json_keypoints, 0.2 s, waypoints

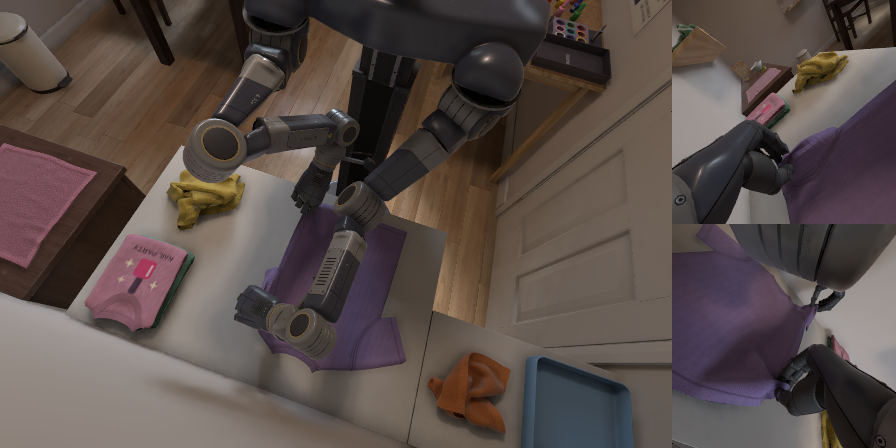R 261 -57 849, 0 -19 -98, 100 2 0, 0, tips 16 42 123, 21 58 125, 4 56 125, -12 52 122, -28 54 109. L 557 -57 870, -1 -16 -99, 11 98 -16, 3, tips 16 -40 122, 21 -59 125, 4 -57 124, -12 -54 122, -28 -56 109. Base. Camera 628 104 1615, -41 -9 -91, -37 92 7
{"right": {"points": [260.0, -33.8, 966.9, 250.4, -57.2, 849.1, 270.8, -56.8, 849.1], "thumb": [15.8, 41.7, 123.1], "index": [21.0, 57.8, 125.4], "middle": [4.4, 56.3, 124.5], "ring": [-12.3, 52.2, 121.7], "little": [-28.0, 54.0, 109.4]}, "left": {"points": [558.1, -37.4, 988.6, 557.9, -45.6, 868.4, 555.5, -67.9, 872.1], "thumb": [16.1, -40.4, 122.3], "index": [21.0, -58.9, 125.0], "middle": [4.0, -57.4, 124.4], "ring": [-12.2, -54.5, 121.7], "little": [-27.8, -56.5, 108.9]}, "base": [0.0, 0.0, 0.000]}

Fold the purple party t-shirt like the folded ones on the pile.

{"right": {"points": [257.9, -15.6, 972.3, 248.8, -47.0, 856.4, 269.1, -46.5, 856.4], "thumb": [16.1, 47.9, 120.6], "index": [20.3, 52.4, 123.7], "middle": [4.4, 54.8, 124.0], "ring": [-12.3, 52.6, 121.7]}, "left": {"points": [558.1, -16.3, 997.8, 556.9, -32.2, 878.4, 555.7, -51.7, 882.7], "thumb": [16.2, -45.4, 120.5], "index": [20.7, -54.8, 123.5], "middle": [4.1, -56.1, 123.7], "ring": [-12.2, -54.4, 121.7], "little": [-27.8, -56.4, 108.9]}}
